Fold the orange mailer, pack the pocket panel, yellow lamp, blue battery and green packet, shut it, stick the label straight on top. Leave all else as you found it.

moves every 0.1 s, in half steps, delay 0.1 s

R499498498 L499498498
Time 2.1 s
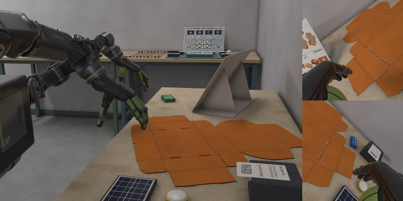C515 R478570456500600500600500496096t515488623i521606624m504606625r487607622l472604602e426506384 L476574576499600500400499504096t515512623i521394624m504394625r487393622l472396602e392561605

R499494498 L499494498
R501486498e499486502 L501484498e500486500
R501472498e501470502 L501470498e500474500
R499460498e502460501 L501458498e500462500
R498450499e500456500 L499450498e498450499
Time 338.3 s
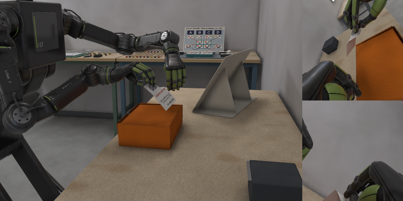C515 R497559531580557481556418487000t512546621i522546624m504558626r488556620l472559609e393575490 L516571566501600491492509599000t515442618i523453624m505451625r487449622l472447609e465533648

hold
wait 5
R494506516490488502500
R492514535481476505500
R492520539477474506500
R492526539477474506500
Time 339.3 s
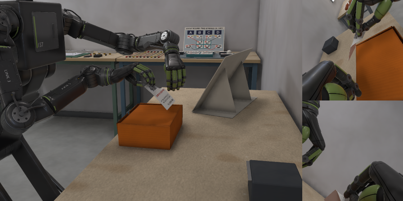C515 R496561536580558484558419501000t512546621i522546624m504558626r488556620l472559609e393575488 L516571566501600491492509599000t515442618i523453624m505451625r487449622l472447609e465533648

R492534535479476505500e508486475
R495536528483480504500
R496524516488488503500
hold
hold
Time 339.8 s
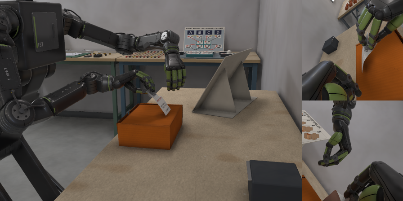C515 R495569544580558488559423524000t512546621i522546624m504558626r488556620l472559609e394572483 L516571566501600491492509599000t515442618i523453624m505451625r487449622l472447609e465533648

hold
hold
hold
hold
hold
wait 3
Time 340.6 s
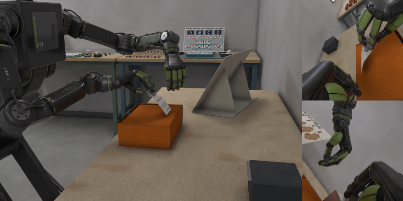C515 R495569544580559488560423523000t512546621i522546624m504558626r488556620l472559609e394572483 L516571566501600491492509599000t515442618i523453624m505451625r487449622l472447609e465533648

hold
hold
hold
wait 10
R498500500
R496512501
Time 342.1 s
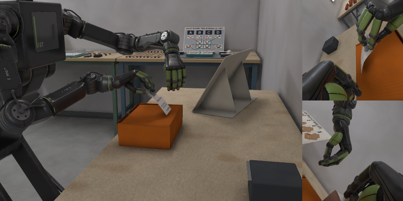C515 R495569544580559488560423523000t512546621i522546624m504558626r488556620l472559609e394572483 L516571566501600491492509599000t515442618i523453624m505451625r487449622l472447609e465533648

R494524501
R488528501
R484528502
R482528503
R482528503
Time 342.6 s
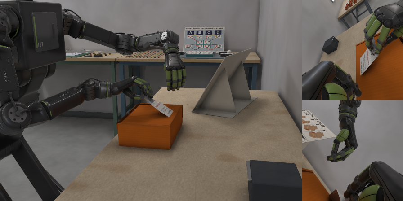C515 R492576545580559488560423524000t512546621i522546624m504558626r488556620l472559609e391574484 L516571566501600491492509599000t515442618i523453624m505451625r487449622l472447609e465533648

R484528502
R488526501e490502501
R492516500e498500499
hold
hold
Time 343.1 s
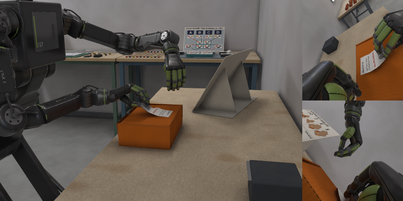C515 R489582545580558488559423524000t512547621i522546624m504558626r488556620l472559609e387575485 L516571566501600491492509599000t515442618i523453624m505451625r487449622l472447609e465533648

hold
hold
hold
hold
hold
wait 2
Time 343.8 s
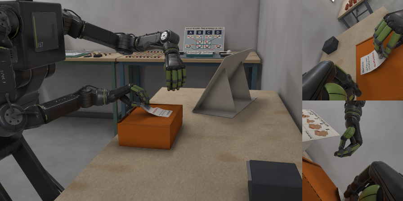C515 R489582545580558488559423523000t512547621i522546624m504558626r488556620l472559609e387575485 L516571566501600491492509599000t515442618i523453624m505451625r487449622l472447609e465533648

hold
hold
hold
hold
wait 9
R499500496500496500500
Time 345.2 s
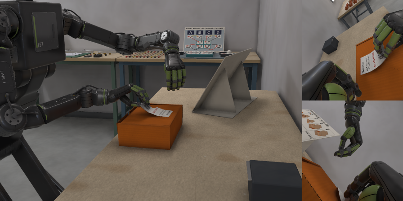C515 R489582545580558488559423523000t512547621i522546624m504558626r488556620l472559609e387575485 L516571566501600491492509599000t515442618i523453624m505451625r487449622l472447609e465533648

R496500493500494500500
R495500489500492500500
R495500489500492500500
hold
hold
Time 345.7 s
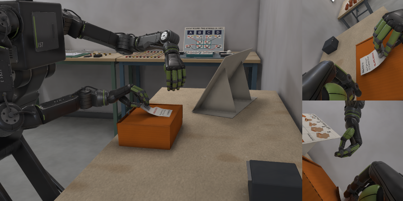C515 R489582544581558493558423527000t512547621i522546624m504558626r488556620l472559609e386574481 L516571566501600491492509599000t515442618i523453624m505451625r487449622l472447609e465533648

hold
hold
hold
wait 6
L496498493
L487506456
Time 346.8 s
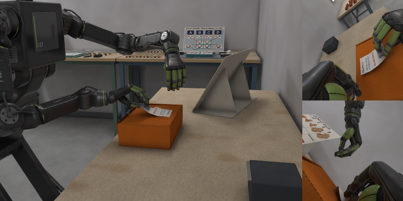C515 R489582544581558493558423527000t512547621i522546624m504558626r488556620l472559609e386573481 L516571566501600491492509599000t515442618i523453624m505451625r487449622l472447609e465533648

L474514416500502500500
L469516396
L470518398e514506432
L470536417
L472552439
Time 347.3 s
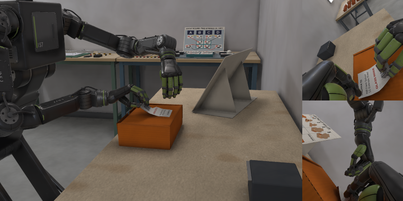C515 R489582544581558493558423527000t512547621i522546624m504558626r488556620l472559609e386573481 L510575546500600491493509599000t515442618i523453624m505451625r487449622l472447609e468536635

L482546470
L494528491
L498520500
L499518502
L498510500
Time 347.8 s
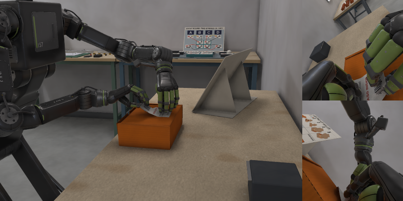C515 R489582544581558493558423527000t512547621i522546624m504558627r488556620l472559609e386573481 L506586538500600491493509599000t515442619i523453624m505451625r487449622l472447609e466540629

Rm501496499r500506501l500506500 L499508502502500500500t504483489
Ri499495498m501494498 Lm500507496
Rm501492497r500506501l500506500
Rm501491496r499506501l500506500
Rr499506500l501505500 Lt504484490
